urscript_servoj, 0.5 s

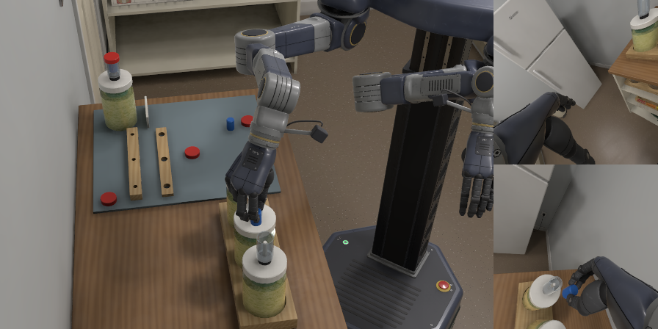R joints 11 101 -76 47 69 -77 33, 698 -80 1148, 0 0 -100, 100 5 0, 14, tips 15 32 124, 24 61 126, 7 61 125, -10 42 56, -22 42 51. L joints -59 81 56 137 -78 -98 -50, 356 238 1083, 0 0 -100, -94 -34 0, 96, tips 15 12 123, 21 -106 124, 4 -106 125, -13 -107 122, -28 -104 102. Torso joints 587. Base. Camera 1526 430 2158, -62 -40 -67, -54 84 0
servoj([0.1970, 1.7706, -1.3189, 0.8149, 1.1971, -1.3444, 0.5750]) # right
rq_move(218) # right
set_thumb([0.015, 0.032, 0.124]) # right
set_index([0.024, 0.061, 0.126]) # right
set_middle([0.007, 0.061, 0.125]) # right
set_ring([-0.010, 0.042, 0.056]) # right
set_little([-0.022, 0.042, 0.051]) # right
servoj([-1.0261, 1.4161, 0.9714, 2.3950, -1.3672, -1.7126, -0.8812]) # left
rq_move(0) # left
set_thumb([0.015, 0.012, 0.123]) # left
set_index([0.021, -0.106, 0.124]) # left
set_middle([0.004, -0.106, 0.125]) # left
set_ring([-0.013, -0.107, 0.122]) # left
set_little([-0.028, -0.104, 0.102]) # left
set_torso([0.587])
set_base([0.000, 0.000, 0.0000])

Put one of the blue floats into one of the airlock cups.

servoj([0.0824, 1.7636, -1.3302, 0.6925, 1.1632, -1.3182, 0.5678]) # right
rq_move(255) # right
set_thumb([0.016, 0.043, 0.121]) # right
set_index([0.023, 0.054, 0.124]) # right
set_middle([0.006, 0.057, 0.124]) # right
set_ring([-0.010, 0.043, 0.056]) # right
set_little([-0.021, 0.041, 0.052]) # right
servoj([-1.0248, 1.4176, 0.9700, 2.3951, -1.3690, -1.7138, -0.8830]) # left
set_base([0.000, 0.000, 0.0001])
